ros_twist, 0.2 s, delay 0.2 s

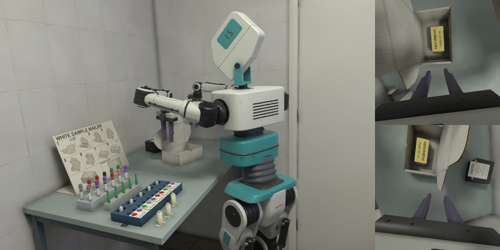R 661 -122 185, 12 13 -98, 97 19 14, 42. L 519 169 162, 9 -3 -100, -96 -27 -8, 42. Base. Camera -904 989 559, 81 -55 -19, -57 -82 -6

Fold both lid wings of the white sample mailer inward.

right_twist: {linear: {x: 0.000, y: 0.000, z: 0.000}, angular: {x: 0.00, y: 0.00, z: 0.00}}
right_gripper: {position: 0.042}
left_twist: {linear: {x: 0.153, y: 0.113, z: 0.040}, angular: {x: -0.06, y: -0.16, z: -0.16}}
left_gripper: {position: 0.042}
cmd_vel: {linear: {x: 0.000, y: 0.000}, angular: {z: 0.00}}
